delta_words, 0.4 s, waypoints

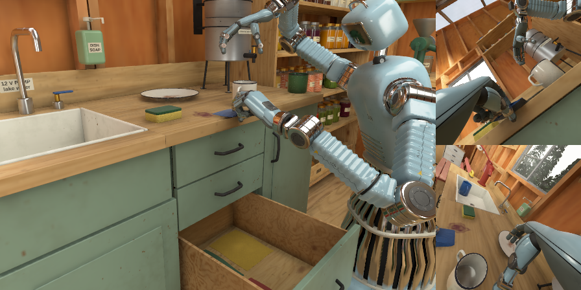R 88 40 1186, 0 100 0, -100 0 -3, 108, tips 16 23 126, 25 155 127, 7 155 127, -11 156 122, -28 156 103. L 66 221 954, -53 64 55, 44 77 -46, 0, tips 17 -72 127, 16 -108 128, 7 -69 81, -9 -63 72, -20 -61 62. Camera 1113, 0 32 95, 100 0 0

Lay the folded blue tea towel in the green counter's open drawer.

R right 0 L right 1 up 2 near 2 tipaway 0 close 1t499494498i501508499m501502496r500500494l501500494
